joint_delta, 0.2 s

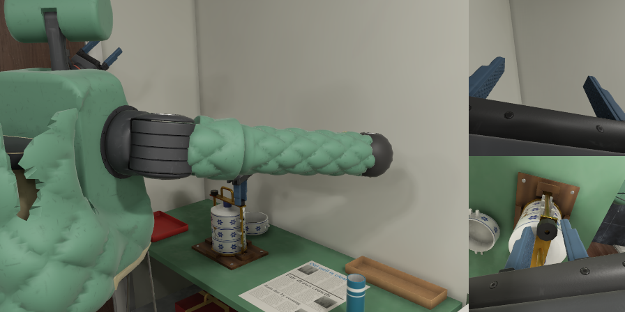R joints 77 41 -90 112 -102 86 159, 692 -103 219, 0 0 -100, -100 -5 0, 38. L joints 25 29 16 134 57 -30 156, 655 376 732, 71 -36 60, -20 -93 -32, 110. Torso joints 837. Camera -752 -838 819, 85 45 -27, 45 -89 -3

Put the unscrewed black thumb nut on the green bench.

R500500500500500500496462
